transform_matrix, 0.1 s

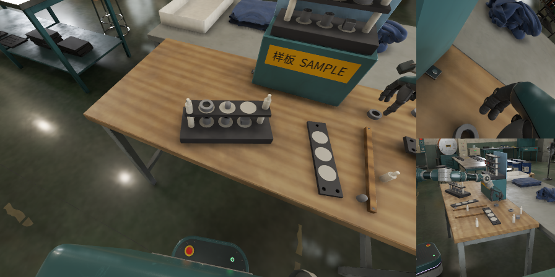R 648 -517 60, -2 0 -100, 96 -27 -2, 55, tips 15 12 125, 24 81 126, 7 81 125, -10 40 66, -22 40 59. Base. Camera 123 6 503, 54 10 -83, 17 -99 0
matrix: 0.266 0.964 -0.024 0.648 0.964 -0.266 -0.005 -0.517 -0.011 -0.022 -1.000 0.060; gripper: 0.055; thumb: 0.015 0.012 0.125; index: 0.024 0.081 0.126; middle: 0.007 0.081 0.125; ring: -0.010 0.040 0.066; little: -0.022 0.040 0.059
base: 0.000 0.000 0.000

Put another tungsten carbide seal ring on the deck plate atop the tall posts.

matrix: 0.267 0.964 -0.022 0.648 0.964 -0.267 -0.006 -0.518 -0.011 -0.020 -1.000 0.059; gripper: 0.054; middle: 0.007 0.082 0.125; little: -0.021 0.040 0.059
